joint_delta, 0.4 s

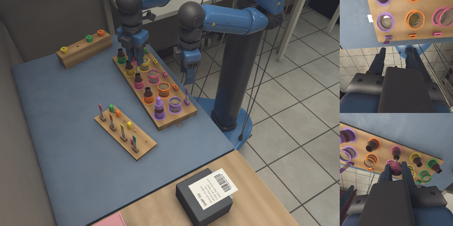R joints -46 20 92 0 -112 7, 407 119 156, 0 0 -100, 63 -78 0, 27. L joints 8 -26 138 0 -112 -14, 260 240 144, 0 0 -100, -10 -99 0, 51. Torso joints 801. Base. Camera 555 880 792, -22 -60 -77, -94 34 0

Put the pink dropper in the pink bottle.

R501491473500536499487 B500500500
